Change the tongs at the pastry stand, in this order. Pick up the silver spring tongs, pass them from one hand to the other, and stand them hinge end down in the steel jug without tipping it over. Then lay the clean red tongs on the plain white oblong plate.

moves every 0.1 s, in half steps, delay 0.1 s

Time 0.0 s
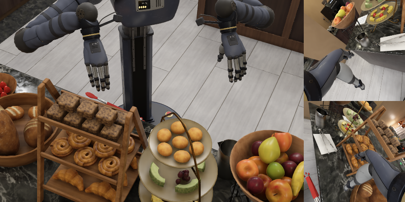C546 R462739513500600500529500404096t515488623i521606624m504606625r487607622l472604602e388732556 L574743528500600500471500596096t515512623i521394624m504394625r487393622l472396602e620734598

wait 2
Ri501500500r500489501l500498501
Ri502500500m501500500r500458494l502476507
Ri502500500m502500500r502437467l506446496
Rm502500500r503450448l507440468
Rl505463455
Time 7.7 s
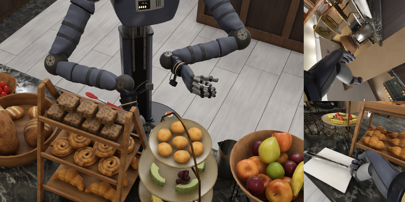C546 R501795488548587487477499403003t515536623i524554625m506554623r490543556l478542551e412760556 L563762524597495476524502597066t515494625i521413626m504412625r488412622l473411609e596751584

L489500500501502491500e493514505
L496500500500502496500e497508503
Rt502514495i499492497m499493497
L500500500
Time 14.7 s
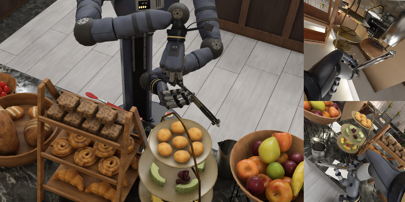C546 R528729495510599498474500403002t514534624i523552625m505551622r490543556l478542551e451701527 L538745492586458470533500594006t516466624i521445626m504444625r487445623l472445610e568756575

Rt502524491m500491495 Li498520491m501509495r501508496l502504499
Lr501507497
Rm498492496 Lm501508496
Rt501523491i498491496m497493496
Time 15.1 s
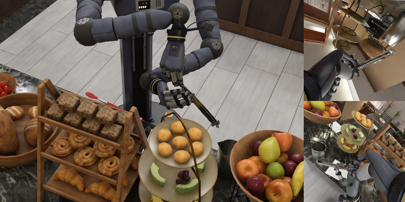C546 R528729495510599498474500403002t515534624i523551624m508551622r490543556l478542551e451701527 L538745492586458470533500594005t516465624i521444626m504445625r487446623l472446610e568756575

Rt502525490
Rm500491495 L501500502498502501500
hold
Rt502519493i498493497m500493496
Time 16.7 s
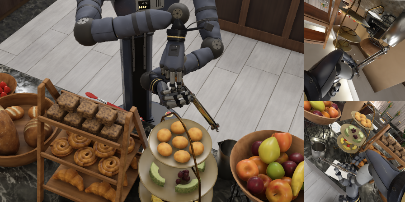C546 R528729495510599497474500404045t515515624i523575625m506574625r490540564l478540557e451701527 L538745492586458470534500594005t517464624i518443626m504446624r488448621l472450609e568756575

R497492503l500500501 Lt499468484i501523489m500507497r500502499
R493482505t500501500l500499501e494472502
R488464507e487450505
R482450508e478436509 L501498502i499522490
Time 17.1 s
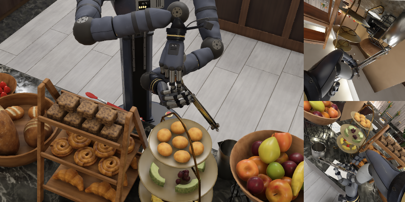C546 R527728495510599498474500404043t515518625i523575625m506575625r490540566l478540559e450699527 L538745492586458470534500594005t517464624i521444626m504445625r488448621l472450609e568756575

R471446513500498500500l501500500e462432514 L504492500503502501500
R456452514500494500500e451436517 L507486497504504505500
R440472517501490502500e432454518 L516476491509506511500
R427492518502486504500 L521466487511508515500t498469485i501523489l501501500e533482495
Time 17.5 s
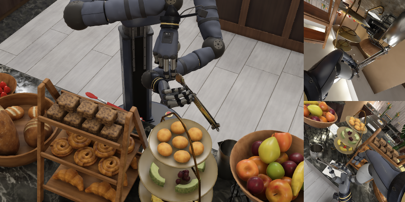C546 R521717498510599497476500403042t515518625i523575625m506575625r490540566l479539559e443685530 L539744492586460468535499594005t516464624i518443626m504445625r488448621l472450609e570755575

R416512518500482504500 L529458481514512518500
R410524519500480504500 L534454477518514521500
R406530520502480504500 L537452475518514523500
R405530521502478504500 L537452475518514523500i499522490
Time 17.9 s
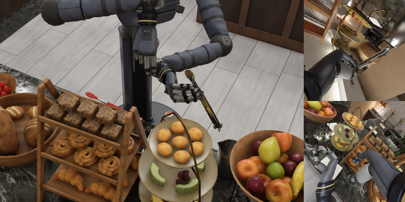C546 R503719501508600498488499401042t515518625i523575625m506575625r490540566l479539559e423686533 L545737488587476457543494590005t517464624i521444626m504445625r488448621l472450609e578751575

R405530521500478504500 L538456473518514523500
R406530520500478504500 L541458468517514525500
R406530520502478504500 L544466462517514525500
R406530520502480504500 L547474458518514523500
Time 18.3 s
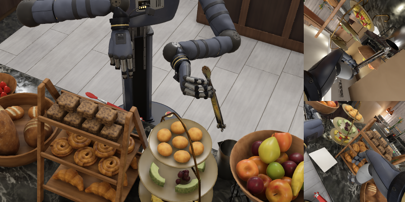C546 R483725506505600499504499400042t515518625i523575625m506575625r490540566l479539559e400693543 L553728481584498446553491584005t516464624i519443626m504445625r488448621l472450609e585746574

R406528520500480504500 L549482453518514523500t497468485i500523489r500502499
R410528519500480504500 L549486447518516523500e525458493
R420526517500482504500 L552492443518514523500
R435522515502484504500 L550494444516514523500t497467484i497520491m501506498
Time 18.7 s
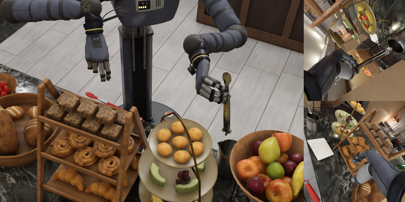C546 R462732510502600499520499402042t515518625i523575625m506575625r490540566l479539559e381701560 L564725470577520439564490576005t516465624i522444626m504446625r487447621l473449609e590738573

R456514510501490502500 L544498451516512522500
R476508504501494502500 L539498459513510516500i495517493
R490504502 L527500471509508511500i493514494m500505498
L516500482503506507500i495516493
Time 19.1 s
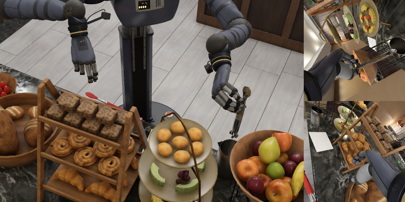C546 R451735512500600500529500404042t515518625i523575625m506575625r490540566l479539559e373705571 L574725458566540436572491569006t514465624i522445626m505446625r487447621l472449609e592729571

L506500493502502504500t501467484i499522490m500506497l502502499
L502498499i497521490
hold
hold
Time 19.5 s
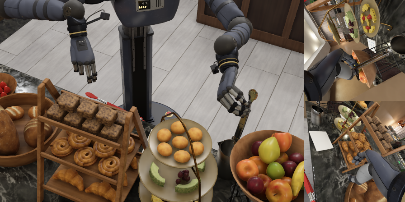C546 R451736512500600500528500404042t515518625i523575625m506575625r490540566l479539559e373704571 L575725457564542436573493568006t514465624i522444626m505445625r487447621l473449609e592729570

L498508501t501467484i496519491l501503499
L498522501503500501500
L496542502505502502500
L496560502504502505500t502466484i494517493
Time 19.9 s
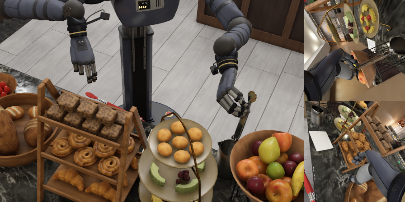C546 R451736512500600500528500404042t515518625i523575625m506575625r490540566l479539559e373704571 L575728457564543436573492568006t514466624i526446625m505446625r487447621l473449609e591731571

L498576501503500503500
L500584500
L501588502t502466484i496520490l501502499
L501586502
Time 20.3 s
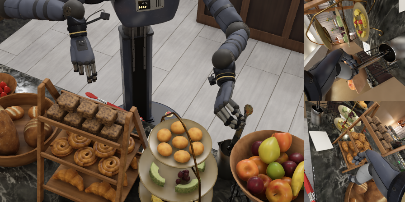C546 R451735512500600500528500404042t515518625i523575625m506575625r490540566l479539559e373704571 L574743457563546437574492567006t515465624i523444626m504445625r487447621l473450609e591737573

L501578502
L498566501
R498500501 L498550501
L498534501
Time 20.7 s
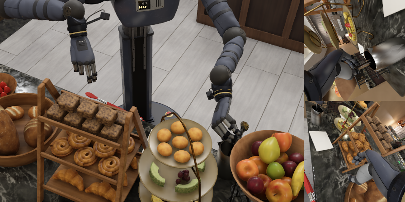C546 R451735512500600500528500404042t515518625i523575625m506575625r490540566l479539559e373704571 L574760457563546437574492567006t515466624i525445626m505446625r487447621l473449609e589745576

L501518502
L501512502
hold
Lt503466484i494520490l500503499
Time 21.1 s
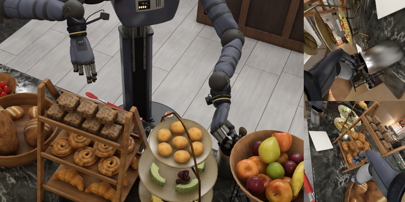C546 R451736512500600500528500404042t515518625i523575625m506575625r490540566l479539559e373705572 L574765457563546437574492567006t515466624i525445626m505446625r487447621l474449609e588747577

hold
hold
hold
hold
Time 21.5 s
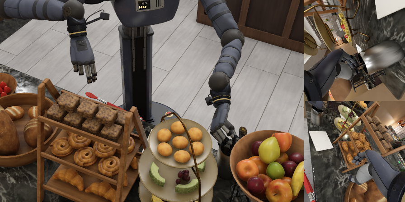C546 R451736512500600500528500404042t515518625i523575625m506575625r490540566l479539559e373705572 L574766457563546437574492567006t515465624i522444626m505446625r487447621l473450609e588747577

L501498502
hold
L501498502
hold
Lt504466484i497522490r501501500l501501499
Lt502474490i497517493m500504499
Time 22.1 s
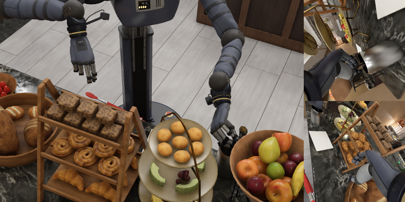C546 R451736512500600500528500404042t515518625i523575625m506575625r490540566l479539559e373705572 L574765457563546437574492567006t515465624i522444626m504446625r487447621l473450609e588747577

Lt501491497i499506498m500501499r500501500l500501500
Lt500501500i502500500m500499500r499499500l500499500
Lt500503500i501499500m500498500r499498500l500497500
Lt499503500i501498500m500497500r500496500l499496500
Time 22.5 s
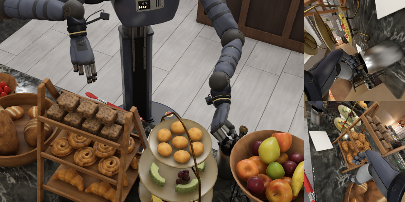C546 R451736512500600500528500404042t515518625i523575625m506575625r490540566l479539559e373705572 L574765457563546437574492567012t516469625i522441627m504443626r487446621l473449608e588747577

Lt499502499i501497499m500496499r500496500l499496500
Lt498507499i501489499m500492499r499486500l499482501
Lt498514498i500483498m500477499r499474500l500472500
Lt498522498i499476497m500472498r500469498l503468499
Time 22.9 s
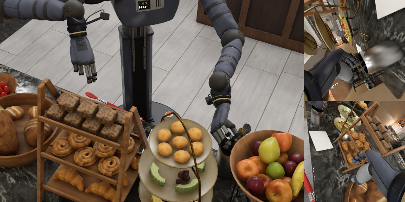C546 R451736512500600500528500404042t515518625i523575625m506575625r490540566l479539559e373705572 L574765457563546437574492567031t516479625i523432626m504434626r486435622l472436610e588747577

Lt499524497i499471495m500477497r502474497l500479499
Lt500513499i498483498m500486499r502488499l501489498
Lt500500501i499497501m500497501r501499501l500498500
Lt500494502i499506503m500502502r500504502l500499500
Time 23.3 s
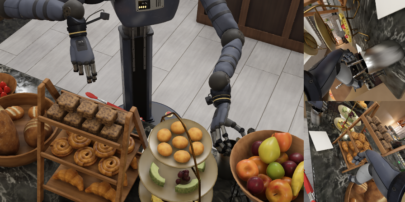C546 R451736512500600500528500404042t515518625i523575625m506575625r490540566l479539559e373705572 L574765457563546437574492567082t515502623i521404623m504407624r488406620l473409608e588747577

Li500506502m500504501l499501500
Ll499500500
L500500500
Ll500499500
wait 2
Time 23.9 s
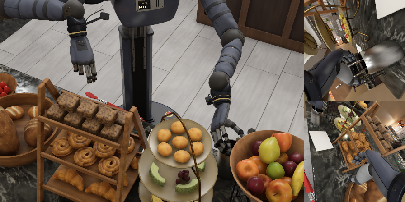C546 R451736512500600500528500404042t515518625i523575625m506575625r490540566l479539559e373705572 L574765457563546437574492567071t515496625i521411625m504410625r488410622l472408608e588747577

L494496507
L488494514
L480490524
L470484532
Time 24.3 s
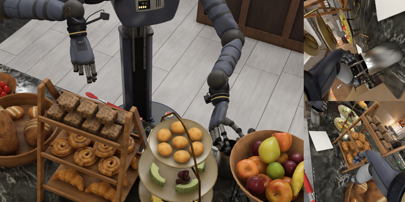C546 R451736512500600500528500404042t515518625i523575625m506575625r490540566l479539559e373705572 L572764459562546437574492567071t515496625i521411625m504410625r488410622l472408608e589748577

L459482541
L454482550499502498500
L453488557499506492500
L453496563496508486500
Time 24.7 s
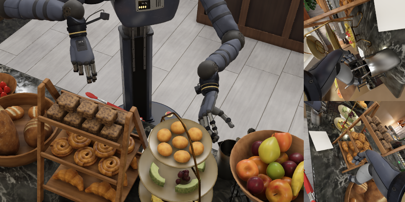C546 R451736512500600500528500404042t515518625i523575625m506575625r490540566l479539559e373705572 L563761468562545436575491566071t515496625i521411625m504411625r488410622l472408608e590752581

L451506569497514482500
L453512574494518476500
L452516577495520472500
L453520579495520472500e525516533
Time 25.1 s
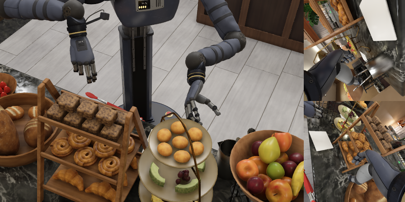C546 R451736512500600500528500404042t515518625i523575625m506575625r490540566l479539559e373705572 L553761484560533427580482558071t515496625i521411625m504411625r488410622l472408608e593757587

L453520579495520472500
L455518578494522470500
L452518577494522470500
L454518576493522473500
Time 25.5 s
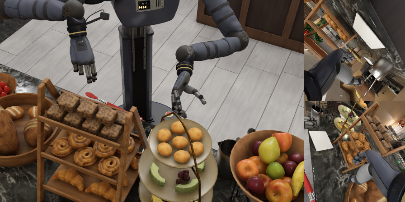C546 R451736512500600500528500404042t515518625i523575625m506575625r490540566l479539559e373705572 L542765500553516417582466546071t515496625i521411625m504411625r488410622l472408608e598761595

L454522576493522473500
L454524576495520472500
L451530573495520472500
L451538569494522470500
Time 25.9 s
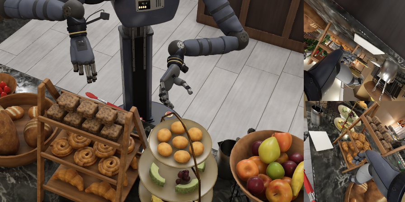C546 R451735512500600500528500404042t515518625i523575625m506575625r490540566l479539559e373705571 L531769516541503409580451534071t515496625i521411625m504411625r488410622l472408608e600764601

L449548565492522471500
L448556561493520473500
L445558560495522472500e484518513
L445560560495522472500e482516510
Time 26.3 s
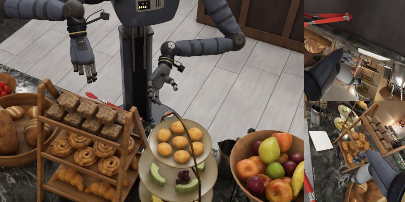C546 R451736512500600500528500404042t515518625i523575625m506575625r490540566l479539559e373705571 L519779530525490404573436525071t515496625i521411625m504411625r488410622l472408608e598769606

L447560559493522473500e481518510
L447560559495522472500
L447558559495522472500
L446558558495522472500
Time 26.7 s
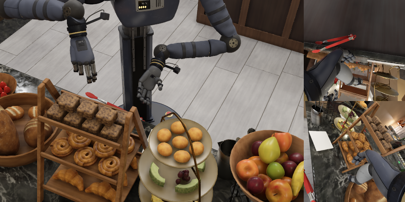C546 R451736512500600500528500404042t515518625i523575625m506575625r490540566l479539559e373705572 L506792543505483402561423517071t515496625i521411625m504411625r488410622l472408608e594773608

L445558554493520473500
L443556550493520475500
L440554538496518476500
L437552527498516479500e447516488
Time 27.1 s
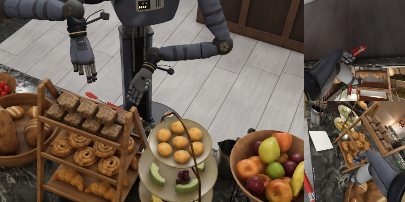C546 R451736512500600500528500404042t515518625i523575625m506575625r490540566l479539559e373705572 L493804555486478403546412513071t515496625i521411625m504411625r488410622l472408608e587777610

L434546513497514482500e441514484
L432544503496512484500e435512486
L435540501497510488500
L446532501501508491500
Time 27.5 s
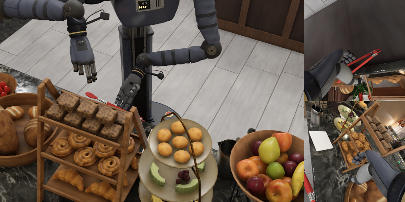C546 R451735512500600500528500404042t515518625i523575625m506575625r490540566l479539559e373705571 L478814557474477406536407512071t515496625i521411625m504411625r488410622l472408608e574781607

L463522500501506493500
L478514499500504496500
L491508499
hold
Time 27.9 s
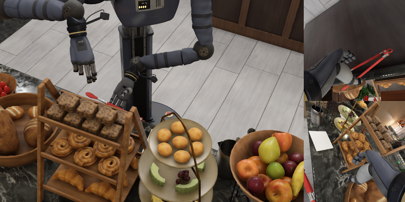C546 R451736512500600500528500404042t515518625i523575625m506575625r490540566l479539559e373704572 L471819557470478407532406511071t515496625i521411625m504411625r488410622l472408608e565782607

L500500500
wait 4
L502502499
hold
hold
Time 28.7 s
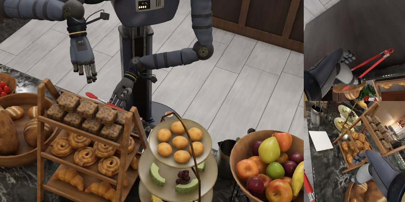C546 R451736512500600500528500404042t515518625i523575625m506575625r490540566l479539559e373705572 L471819557470479407532406511071t515496625i521411625m504411625r488410622l472408608e565782606

hold
L498498496t500496500i500505500m500505500r500505500l500505501
L498498490
L495496483t500496500
L494494476i500502500m500501500
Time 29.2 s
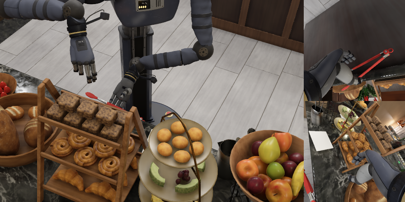C546 R451736512500600500528500404042t515518625i523575625m506575625r490540566l479539559e373705572 L470819556470479407532406511064t515493625i521415625m504414625r488414622l473413609e565782606

L492492471t501490500i500506500m500502500
L491492469t500499500i500501500m500501500
L492494471i500498500
L493494475m500499500
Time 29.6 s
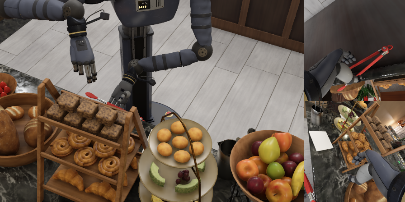C546 R451736512500600500528500404042t515518625i523575625m506575625r490540566l479539559e373705572 L469818550470479407532406511055t515487625i521419625m504416625r488415622l473413609e563781603

L496494480
L496498486
hold
hold
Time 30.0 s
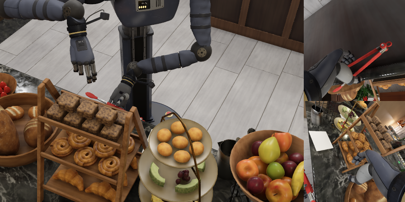C546 R451736512500600500528500404042t515518625i523575625m506575625r490540566l479539559e373705572 L468817545470479407532406511060t515491625i521416625m504416625r488415622l473413609e562780601

L500498500
hold
Lt500496500i500505500m500504500r500504500l500504500
Lm500505500r500505500l500505500
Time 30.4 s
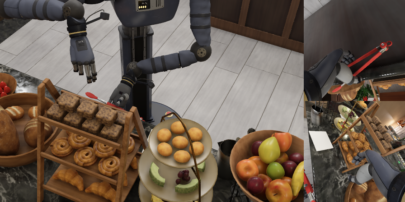C546 R451736512500600500528500404042t515518625i523575625m506575625r490540566l479539559e373704572 L468817545470479407532406511060t515491625i521416625m504415625r488415622l473413609e561780601

Lt500495500i500505500m500505500r500505500l500504500
Lt500496500i500505500m500505500r500505500l500504500
Lt500496500i500505500m500505500r500505500l500504500
Lt500496500i500505500m500505500r500505500l500504500
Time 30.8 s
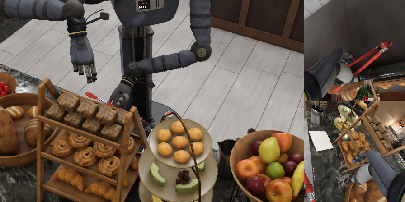C546 R451736512500600500528500404042t515518625i523575625m506575625r490540566l479539559e373705572 L468817545470479407532406511049t515486625i521422625m504421625r488421622l473419609e561780601

Lt500496500i500504500m500505500r499500500l500504500
Lt500496500i500504500m500499500l500504500
Lt500501500i500504500r500499500l500504500
Lt500499500i501500500m500501500r500501500l500505500
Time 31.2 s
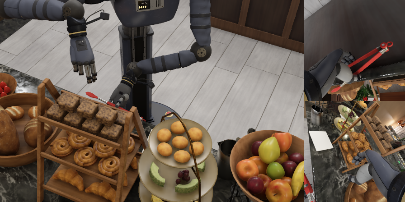C546 R451736512500600500528500404042t515518625i523575625m506575625r490540566l479539559e373705572 L468817545470479407532406511041t515482625i521427625m504425625r487422622l473424609e561780601

Lt501491498i500503499m500504499
Lt501483497i500507499m500506499r500503499
Lt501480496i499510498m500507499r500504499
Lt501486497i499510498m500506499r500505499l500501500
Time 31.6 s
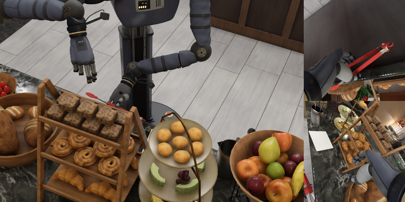C546 R451736512500600500528500404042t515518625i523575625m506575625r490540566l479539559e373705572 L468817545470479407532406511034t515476624i521429625m504426625r487423622l473429609e561780601

Lt501485496i499512497m500508498l500504500
Lt501484496m500508498
hold
Lt502483496i500510498
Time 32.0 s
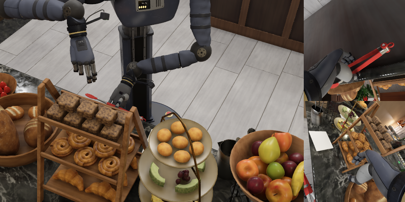C546 R451736512500600500528500404042t515518625i523575625m506575625r490540566l479539559e373705572 L468817545470479407532406511032t515477624i521431625m504428625r487424621l473431609e562780601

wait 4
L500498500
L504500500
L508502503
L510504504
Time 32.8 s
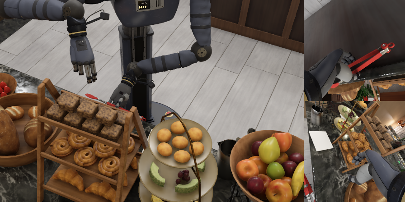C546 R451736512500600500528500404042t515518625i523575625m506575625r490540566l479539559e373704572 L468817545470479407532406511031t514476624i521432625m504428625r487425621l473431609e562780601

L512504503
L513504501t502482496i499510498m500507499r501504500l500503500
L513504501
L510502502i500508498m500507498r500505499l500505499
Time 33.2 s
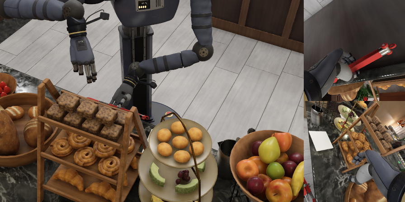C546 R451736512500600500528500404042t515518625i523575625m506575625r490540566l479539559e373705572 L470818546470479407532406511014t516465622i520439624m504433624r488426622l473433609e564780602

L509504505t501493498i500505499m500505499r500503500l500503500
L510504504l501501500
L508502503t500496499i500503500m500503500r500502500
Lt500496499i500503499m500502500l501501500
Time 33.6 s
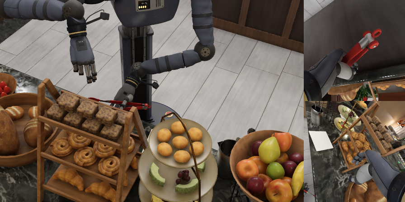C546 R451736512500600500528500404042t515518625i523575625m506575625r490540566l479539559e373705572 L473819547470479407532406511000t517456619i520444623m504439623r488428622l472436609e566780602

Lt500496499i500504499m500502500
Lt500495499i500504499m500502500
Lt500501501i500501500m500501501
Lt499509504i500498502m500498502r499501500
Lt499509503m500498501
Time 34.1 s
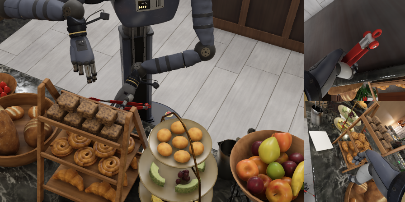C546 R451736512500600500528500404042t515518625i523575625m506575625r490540566l479539559e373705572 L473819547470479407532406511000t516455620i521444623m504442623r488429622l472437609e566780602

Lt500501501i500502500m500501500
Lt501489497i500507498m500504499r500503499l501501500
Lt502485495i500508497m500505499
Li500507498m500504499
